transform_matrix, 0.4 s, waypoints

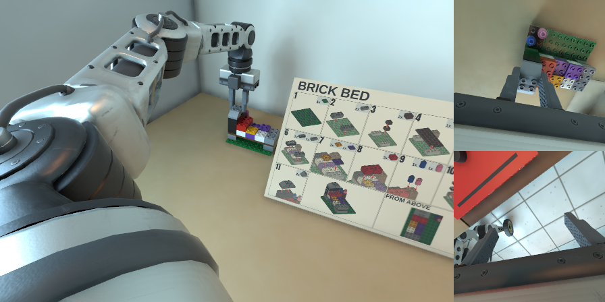R 378 -530 184, 0 0 -100, 0 -100 0, 110. L 492 570 112, 0 0 -100, 47 -88 0, 30. Base. Head 54 40. Camera 89 69 469, 44 62 -65, 81 -58 0
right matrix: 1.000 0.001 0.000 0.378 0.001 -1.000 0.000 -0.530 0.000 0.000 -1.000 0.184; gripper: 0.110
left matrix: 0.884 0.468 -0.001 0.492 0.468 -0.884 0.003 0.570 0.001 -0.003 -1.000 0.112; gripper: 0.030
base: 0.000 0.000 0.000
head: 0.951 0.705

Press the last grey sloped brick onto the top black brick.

left matrix: 0.884 0.468 -0.001 0.492 0.468 -0.884 0.003 0.570 0.001 -0.003 -1.000 0.098; gripper: 0.020
